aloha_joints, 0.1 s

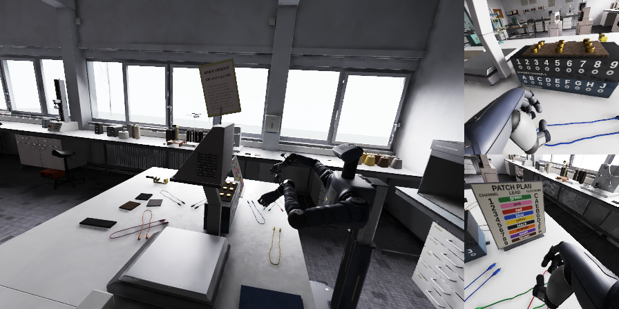R joints 124 89 -104 131 -109 82 -78, 460 -361 211, 30 37 -88, 64 -76 -10, 7, tips 18 31 107, 18 63 108, 6 43 74, -10 40 66, -22 39 60. L joints 82 23 -80 116 -139 99 -53, 535 2 131, 26 -39 -89, -83 -55 0, 6, tips 18 -32 106, 18 -62 108, 6 -43 74, -10 -40 66, -21 -39 60. Torso joints 720. Base. Camera 594 1213 761, 14 -96 -25, -98 -16 7
[1.430, 0.408, -1.404, 2.020, -2.435, 1.722, -0.924, 0.07, 0.018, -0.032, 0.106, 0.018, -0.062, 0.108, 0.006, -0.043, 0.074, -0.010, -0.040, 0.066, -0.021, -0.039, 0.060, 2.169, 1.550, -1.809, 2.284, -1.910, 1.437, -1.353, 0.07, 0.018, 0.031, 0.107, 0.018, 0.063, 0.108, 0.006, 0.043, 0.074, -0.010, 0.040, 0.066, -0.022, 0.039, 0.060, 0.720, 0.000, 0.000, 0.000]

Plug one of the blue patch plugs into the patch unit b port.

[1.429, 0.255, -1.444, 1.872, -2.475, 1.681, -0.925, 0.07, 0.018, -0.031, 0.105, 0.018, -0.063, 0.108, 0.006, -0.043, 0.075, -0.010, -0.041, 0.066, -0.021, -0.039, 0.059, 2.169, 1.552, -1.810, 2.284, -1.910, 1.436, -1.354, 0.07, 0.018, 0.031, 0.107, 0.018, 0.063, 0.108, 0.006, 0.044, 0.074, -0.010, 0.041, 0.065, -0.021, 0.039, 0.060, 0.720, 0.000, 0.000, 0.000]
